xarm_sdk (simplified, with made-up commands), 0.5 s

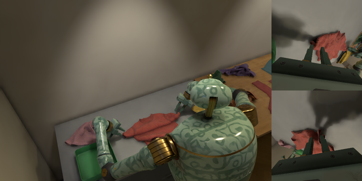R 504 -123 57, -4 57 -82, -61 -67 -43, 24. L 493 314 65, 7 -60 -80, 19 -78 60, 24. Base. Camera -376 512 1152, 72 -26 -64, -39 -92 -6
right.set_servo_cartesian([504.0, -122.5, 57.4, -152.5, 21.8, -31.6])
right.set_gripper_position(186)
left.set_servo_cartesian([492.6, 313.7, 64.6, 143.0, 3.5, 11.0])
left.set_gripper_position(187)
base.move(0.0, 0.0, 0.0)

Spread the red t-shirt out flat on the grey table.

right.set_servo_cartesian([509.1, -121.4, 76.0, -159.9, 21.0, -47.4])
right.set_gripper_position(233)
left.set_servo_cartesian([498.3, 313.9, 83.2, 149.3, 8.0, 29.2])
left.set_gripper_position(233)
base.move(0.0, 0.2, 0.0)
